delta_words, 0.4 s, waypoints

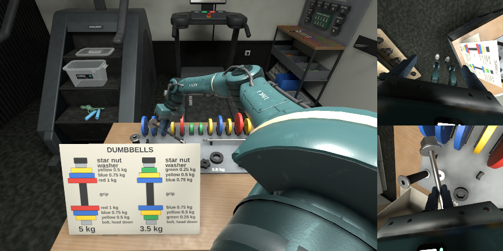R -110 514 605, -35 93 -9, 76 34 54, 11. L -508 160 120, 0 100 0, 66 0 75, 110. Base. Head -49 39. Camera 656, 0 63 78, 100 0 0

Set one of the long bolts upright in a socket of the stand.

R right 19 up 6 near 14 tipnear 19 cw 21 tipleft 3 close 11 L right 0 B500500500 E501499
